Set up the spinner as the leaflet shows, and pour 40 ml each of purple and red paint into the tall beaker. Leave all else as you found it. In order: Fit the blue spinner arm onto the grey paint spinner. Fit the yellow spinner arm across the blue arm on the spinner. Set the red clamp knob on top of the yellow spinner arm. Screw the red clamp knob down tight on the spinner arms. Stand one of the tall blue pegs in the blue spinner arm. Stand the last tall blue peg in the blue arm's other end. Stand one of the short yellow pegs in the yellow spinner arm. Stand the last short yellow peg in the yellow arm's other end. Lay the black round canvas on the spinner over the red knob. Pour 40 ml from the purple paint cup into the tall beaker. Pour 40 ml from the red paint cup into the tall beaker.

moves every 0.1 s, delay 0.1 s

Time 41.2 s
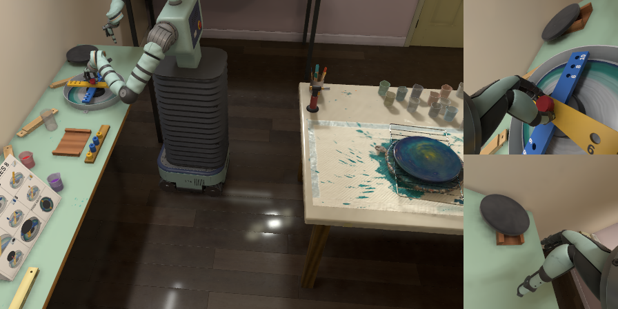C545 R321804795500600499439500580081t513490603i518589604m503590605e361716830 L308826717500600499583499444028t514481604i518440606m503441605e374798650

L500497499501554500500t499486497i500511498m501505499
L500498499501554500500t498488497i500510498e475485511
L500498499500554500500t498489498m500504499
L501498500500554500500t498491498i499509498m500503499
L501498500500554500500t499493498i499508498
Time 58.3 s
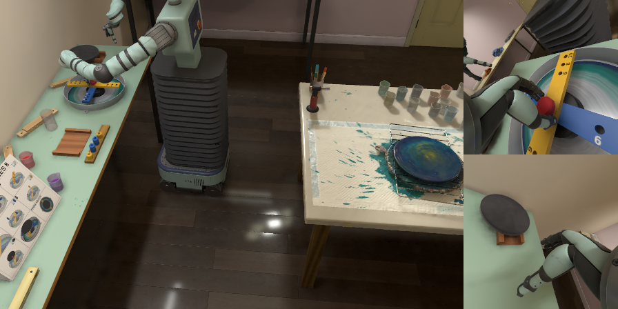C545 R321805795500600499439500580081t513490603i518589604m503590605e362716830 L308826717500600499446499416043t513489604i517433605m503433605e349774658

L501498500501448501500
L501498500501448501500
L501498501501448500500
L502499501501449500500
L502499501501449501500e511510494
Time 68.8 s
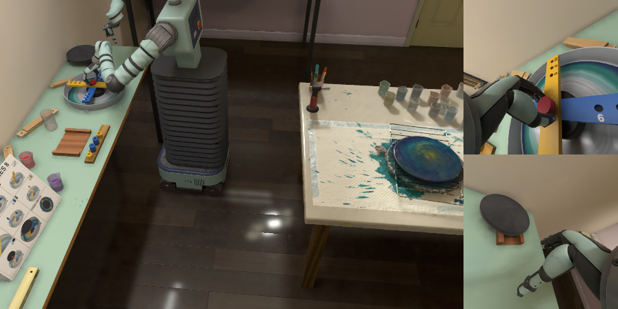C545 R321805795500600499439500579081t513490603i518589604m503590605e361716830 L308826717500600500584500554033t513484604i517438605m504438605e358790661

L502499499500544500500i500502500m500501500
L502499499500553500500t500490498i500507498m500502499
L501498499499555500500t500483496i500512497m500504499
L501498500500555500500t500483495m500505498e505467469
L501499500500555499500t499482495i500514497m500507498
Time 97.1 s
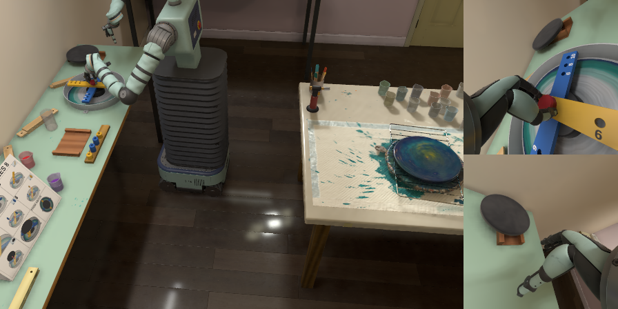C545 R321805795500600500439500580081t513490603i518589604m503590605e362716831 L307827717499600500577501437024t522480604i514440605m501446604e375799650

L502497503500491500500t500501500i498498500m500498500
L502498502500491500500t500501500i499498500m500498500
L502498502500490500500t499505500i500495500m500494500
L501499501500483500500t495511500i501490500m500487500
L501499501500476500500t494509500i503492500m501486500
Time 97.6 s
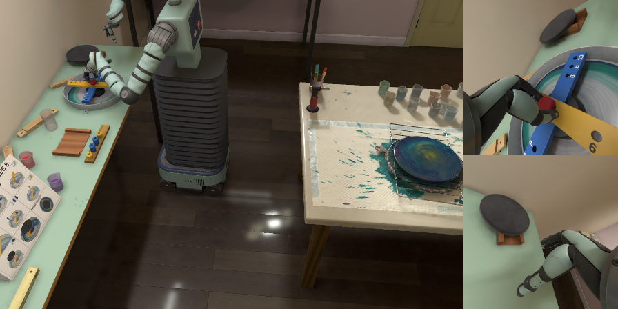C545 R321804795500600499439500580081t513490603i518589604m503590605e362716830 L308826717499600500587501450032t521483604i512436605m501441605e376801652

L501498500500473500500t494505500i504497500m503492500
L502496500500474500500t496501500i504501500m502498500
L502488501499484500500t497499500i503501500m502502500
L501481500i502501500
L501485500
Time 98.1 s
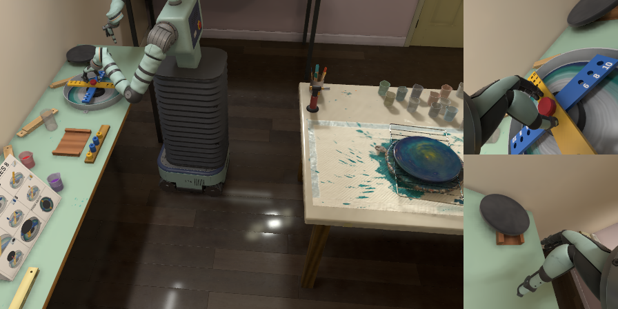C545 R321805795500600499439500580081t513490603i518589604m503590605e361716830 L308824717500600500600500490049t514491604i516430605m503430605e377807663

hold
L501498500
hold
L501497500
L501489500
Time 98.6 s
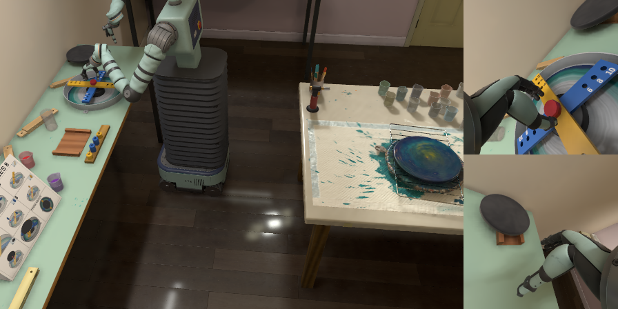C545 R321805795500600499439500580081t513490603i518589604m503590605e361716830 L308821717500600500600500490047t513491604i517431605m504431605e376807664

L501481499
L502473495
L504470489500501500500t500497500i500503500m500502500
L508478475500503500500t500496500m500501500
L511488461500504500500t501483498i500510499m500505499
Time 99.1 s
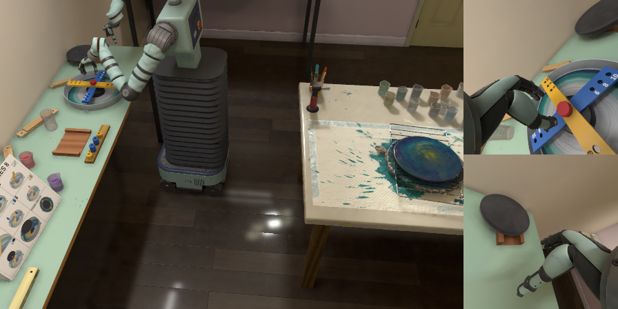C545 R321805795500600499439500580081t513490603i518589604m503590605e361716830 L309809714500600500599500489045t513490604i517432605m504432605e373805664

L513494454500505500500t500499500i500501500m500501500
L513497451500505500500t500487498i500509499m500506500
L514498450500505500500t499506501i500497501m500501501
L514498451500505500500i500498500
L513498451499505500500
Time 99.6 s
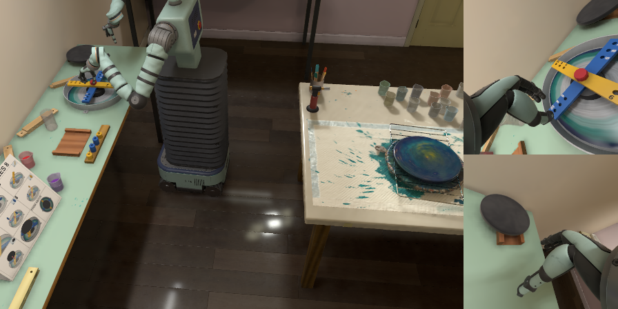C545 R321804795500600499439500579081t513490603i518589604m503590605e361716830 L316808687499600501598501480031t513481604i517438605m504436605e386803645

L513497451499505500500m500499500e531491476
L514497451500505499500e530493482
L514498451499505499500e529493485
L513498451499505500500e526492487
L513498451499505500500e523493489
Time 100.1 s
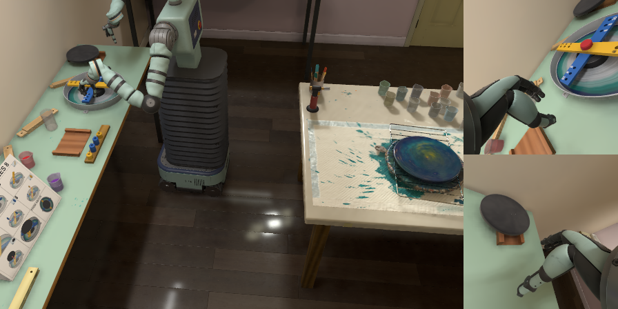C545 R321804795500600499439500579081t513490603i518589604m503590605e361716830 L323807660500600500595500470039t512486605i517435605m504435605e404798632

L514498451499505500500e520493491
L514497452499505500500e516492492
L513497452499505500500e513492492
L513498452499505500500e509492493
L513498453499505500500e506492493
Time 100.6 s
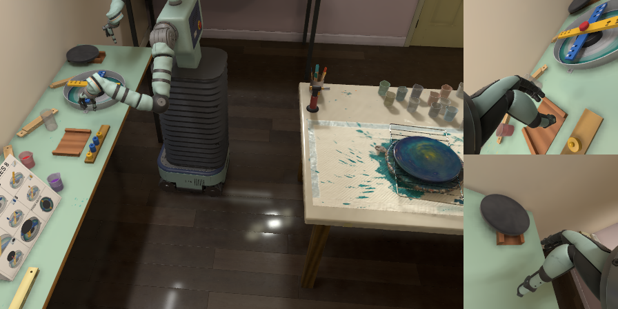C545 R321805795500600499439500580081t513490603i518589604m503590605e361716830 L330806632499600500592501460039t512486605i517435605m504435605e415794627

L513500456499504500500e503492494
L511506463499503499500e500496497
L508512472499503499500
L505519484
L503525493
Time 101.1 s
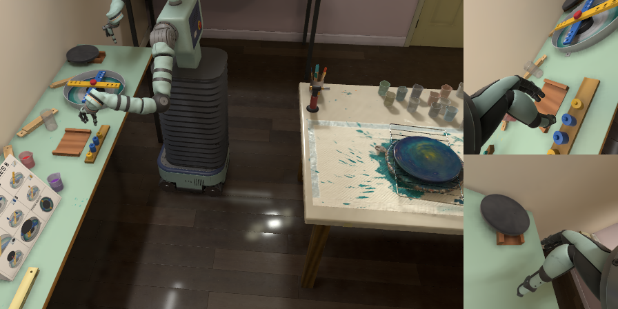C545 R321804795500600499439500579081t513490603i518589604m503590605e361716831 L335811611500600500589500454039t512486605i517435605m504435605e417791625

L502529498500500500500
L501529501
L501519501e496512511
L501507501499500500500
hold
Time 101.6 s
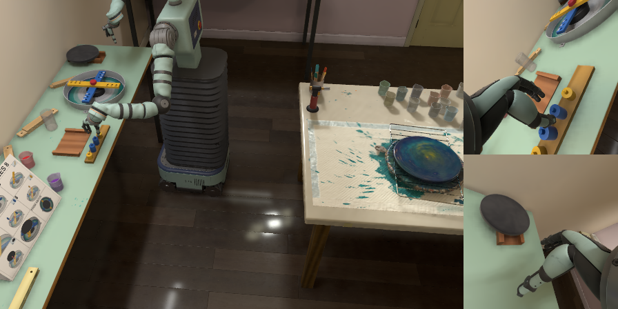C545 R321804795500600499439500580081t513490603i518589604m503590605e361716831 L335824610500600501589501454039t512486605i517435605m504435605e416798630

L501498501
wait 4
L501497501
hold
hold
hold
L501506501
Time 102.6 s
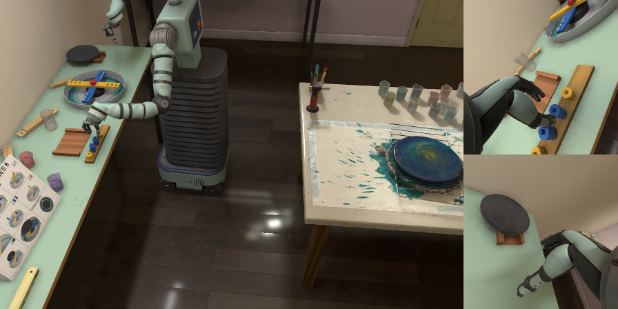C545 R321805795500600499439500580081t513490603i518589604m503590605e361716831 L335824610500600500589500453039t512486605i517435605m504435605e416798631

L501514500
L501518500
L501519501t500496500i500502500m500503500
L501514501t500494500i500505500m500505500
L501508501m500505500
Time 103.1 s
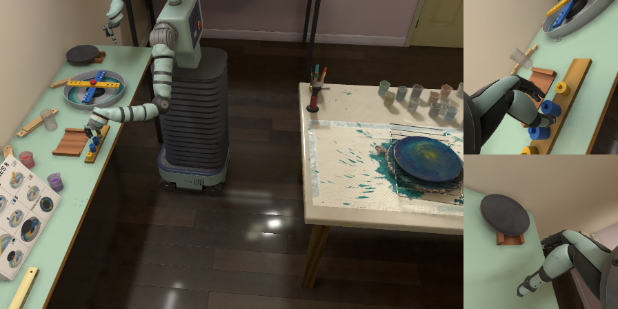C545 R321805795500600499439500580081t513490603i518589604m503590605e361716831 L335832610500600500589500453038t513486605i517435605m504435605e415801634

Lt500495500i500505500m500505500
Lt500495500i500505500m500505500
Lt500495500i500505500m500505500
Lt500495500i500505500m500505500
Lt500496499i500502500m500501500
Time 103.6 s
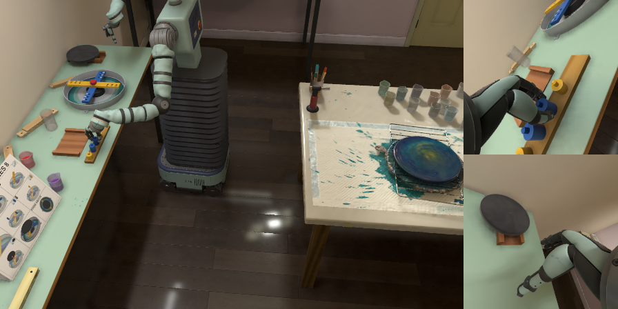C545 R321804795500600499439500580081t513490603i518589604m503590605e361716831 L335835610500600500589500453024t513479605i517443605m504443606e415802635

Lt501486496i500507498m500504498
L501499500t502477492i500512496m500506497
Lt502476491i500515495m500508497
Lt502479492i499514495m500509497
L501498501t501484495i499511497m500507498
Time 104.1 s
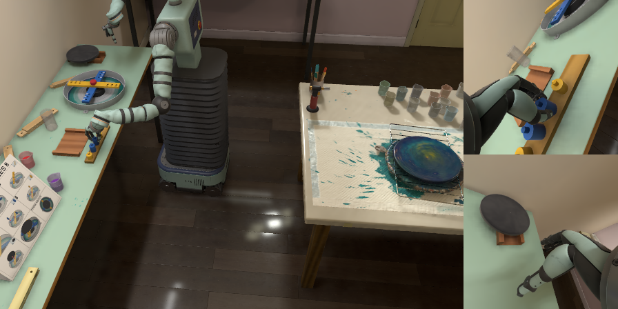C545 R321804795500600499439500580081t513490603i518589604m503590605e361716830 L335835610500600500589500453020t513476604i518444605m503444605e415802635

hold
hold
hold
hold
L501493501
L501486501
